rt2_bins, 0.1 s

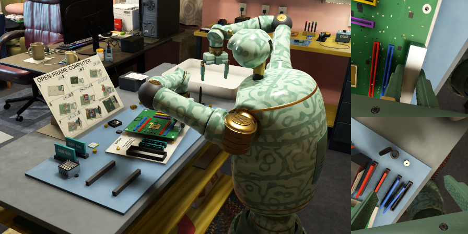R 431 -396 999, 0 0 -100, -71 -71 0, 110. L 445 -62 884, -2 0 -100, -99 -17 2, 21. Base. Camera -182 1174 1595, 42 -80 -44, -88 -47 2

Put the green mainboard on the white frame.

0 128 128 128 128 128 128 0 128 128 128 128 128 128 255 128 128 128
